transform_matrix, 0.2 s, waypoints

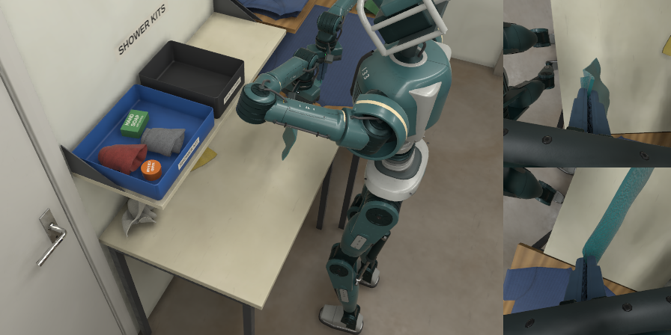R 311 -154 1095, 3 4 -100, 76 65 5, 3. L 311 52 1093, 4 3 -100, 97 -23 3, 3. Base. Camera -87 1227 2255, 28 -59 -76, -91 -42 -1
right matrix: -0.649 0.760 0.032 0.311 0.761 0.648 0.037 -0.154 0.007 0.049 -0.999 1.095; gripper: 0.003
left matrix: 0.230 0.973 0.037 0.311 0.972 -0.231 0.035 0.052 0.042 0.028 -0.999 1.093; gripper: 0.003
base: 0.000 0.000 0.000

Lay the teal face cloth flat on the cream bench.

right matrix: -0.649 0.760 0.033 0.308 0.761 0.648 0.037 -0.135 0.007 0.049 -0.999 1.074; gripper: 0.004
left matrix: 0.231 0.972 0.034 0.307 0.972 -0.232 0.038 0.072 0.044 0.025 -0.999 1.073; gripper: 0.004
